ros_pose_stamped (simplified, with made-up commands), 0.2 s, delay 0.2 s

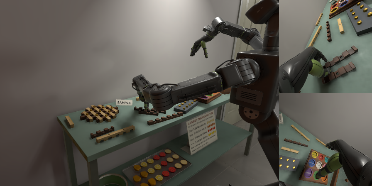R 463 -103 328, 1 0 -100, 100 0 1, 96, tips 15 -12 123, 21 106 124, 4 106 125, -13 107 122, -28 104 102. L 533 286 27, -1 -1 -100, -61 79 0, 13, tips 16 -27 125, 16 -66 125, 6 -45 63, -10 -43 56, -22 -42 51. Base. Camera -297 968 484, 76 -57 -32, -60 -80 0
right_pose: {position: {x: 0.4630, y: -0.1029, z: 0.3283}, orientation: {x: 0.707, y: 0.707, z: 0.001, w: 0.003}}
right_gripper: {position: 0.0960}
right_thumb: {thumb_x: 0.0150, thumb_y: -0.0120, thumb_z: 0.1231}
right_index: {index_x: 0.0211, index_y: 0.1056, index_z: 0.1242}
right_middle: {middle_x: 0.0040, middle_y: 0.1063, middle_z: 0.1253}
right_ring: {ring_x: -0.0125, ring_y: 0.1067, ring_z: 0.1216}
right_little: {little_x: -0.0281, little_y: 0.1044, little_z: 0.1022}
left_pose: {position: {x: 0.5333, y: 0.2862, z: 0.0273}, orientation: {x: 0.323, y: -0.946, z: 0.005, w: 0.008}}
left_gripper: {position: 0.0134}
left_thumb: {thumb_x: 0.0159, thumb_y: -0.0269, thumb_z: 0.1245}
left_index: {index_x: 0.0160, index_y: -0.0657, index_z: 0.1255}
left_middle: {middle_x: 0.0063, middle_y: -0.0448, middle_z: 0.0633}
left_ring: {ring_x: -0.0103, ring_y: -0.0428, ring_z: 0.0559}
left_little: {little_x: -0.0221, little_y: -0.0419, little_z: 0.0507}
base: {forward: 0.0000, left: 0.0000, turn_left: 0.000}

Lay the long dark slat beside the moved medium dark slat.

right_pose: {position: {x: 0.4629, y: -0.1028, z: 0.3284}, orientation: {x: 0.707, y: 0.707, z: 0.002, w: 0.003}}
right_thumb: {thumb_x: 0.0149, thumb_y: -0.0120, thumb_z: 0.1231}
left_pose: {position: {x: 0.5331, y: 0.2862, z: 0.0350}, orientation: {x: 0.323, y: -0.946, z: 0.004, w: 0.008}}
left_gripper: {position: 0.0127}
left_thumb: {thumb_x: 0.0149, thumb_y: -0.0269, thumb_z: 0.1245}
left_index: {index_x: 0.0155, index_y: -0.0662, index_z: 0.1255}
left_middle: {middle_x: 0.0063, middle_y: -0.0431, middle_z: 0.0706}
left_ring: {ring_x: -0.0102, ring_y: -0.0405, ring_z: 0.0643}
left_little: {little_x: -0.0214, little_y: -0.0395, little_z: 0.0572}
base: {forward: 0.0000, left: -0.0001, turn_left: 0.000}
